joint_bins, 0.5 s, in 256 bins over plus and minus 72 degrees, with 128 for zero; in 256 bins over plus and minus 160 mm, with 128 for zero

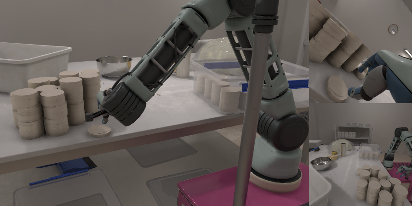R joints -77 24 18 109 -78 86 132, 438 492 91, 56 -3 -83, 83 -1 56, 25, tips 13 14 104, 13 65 105, 5 37 63, -8 33 55, -18 32 50. Camera -353 680 421, 85 -39 -35, -41 -91 1

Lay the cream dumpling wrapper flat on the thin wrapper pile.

done
